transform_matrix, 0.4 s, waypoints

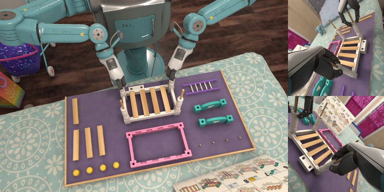R 476 -116 165, 0 0 -100, 97 24 0, 17, tips 15 31 124, 24 63 126, 6 63 125. L 478 119 165, 0 0 -100, -78 62 0, 17, tips 16 -31 124, 24 -63 125, 6 -62 125. Base. Camera 916 -65 876, -45 5 -89, 18 98 -3
right matrix: -0.235 0.972 -0.001 0.476 0.972 0.235 0.004 -0.116 0.004 0.000 -1.000 0.165; gripper: 0.017; thumb: 0.015 0.031 0.124; index: 0.024 0.063 0.126; middle: 0.006 0.063 0.125
left matrix: -0.622 -0.783 0.003 0.478 -0.783 0.622 0.004 0.119 -0.005 0.000 -1.000 0.165; gripper: 0.017; thumb: 0.016 -0.031 0.124; index: 0.024 -0.063 0.125; middle: 0.006 -0.062 0.125
base: 0.000 0.000 0.000

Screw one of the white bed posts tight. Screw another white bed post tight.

right matrix: 0.366 0.931 0.001 0.477 0.931 -0.366 0.003 -0.114 0.003 0.000 -1.000 0.165; gripper: 0.003; thumb: 0.017 0.041 0.122; index: 0.023 0.057 0.123; middle: 0.006 0.058 0.124
left matrix: -0.955 -0.297 -0.003 0.480 -0.297 0.955 0.001 0.120 0.002 0.001 -1.000 0.165; gripper: 0.002; thumb: 0.014 -0.039 0.122; index: 0.023 -0.059 0.124; middle: 0.006 -0.058 0.123
base: 0.000 -0.001 0.000
